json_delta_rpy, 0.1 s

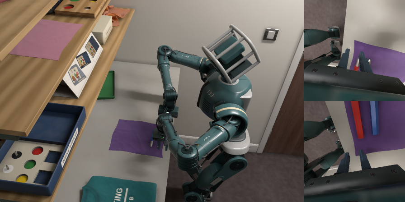R 317 -25 910, 0 1 -100, 99 -14 0, 28. L 346 170 918, 0 0 -100, 99 -15 0, 28. Base. Camera 425 1248 2166, -1 -76 -65, -100 -2 3

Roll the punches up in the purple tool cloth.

{"left": {"position": {"x": 0.2, "y": -1.1, "z": -0.9}}}
